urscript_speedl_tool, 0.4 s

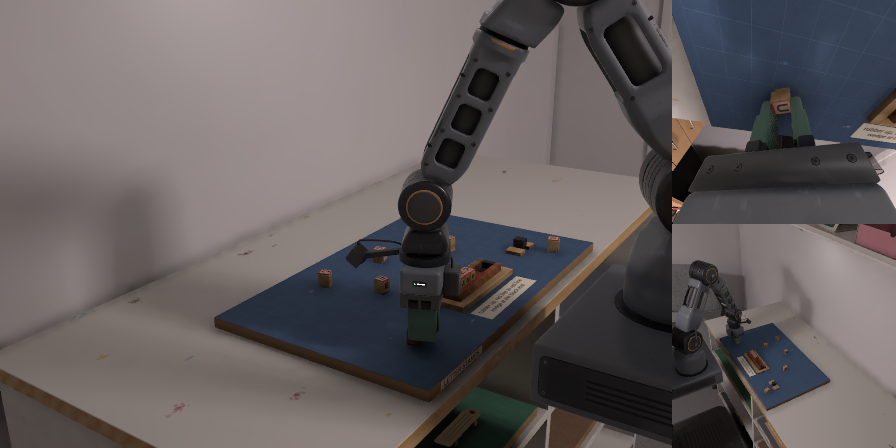R 110 501 968, 0 100 0, 24 0 97, 19. Base. Camera 546, -1 33 94, 100 3 0

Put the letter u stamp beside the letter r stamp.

speedl(in_tool([0.000, 0.002, -0.044, 0.00, 0.00, 0.00]), a=5)
rq_move(255)
set_base([0.000, 0.000, 0.000])
